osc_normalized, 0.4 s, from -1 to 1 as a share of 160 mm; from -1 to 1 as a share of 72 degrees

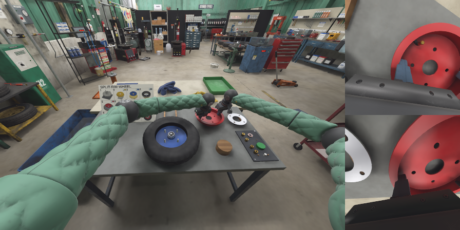R 882 -429 822, 25 7 -97, -25 97 1, 0. L 839 -258 824, 26 6 -96, 24 -97 1, 0. Base. Camera 152 -11 1427, 77 -3 -64, -5 -100 0

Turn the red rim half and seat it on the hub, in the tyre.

[0.136, 0.057, -0.030, -0.003, 0.000, 0.212, 0.98, -0.140, -0.059, -0.029, 0.001, 0.002, 0.214, 1.00, 0.000, 0.000, 0.000]
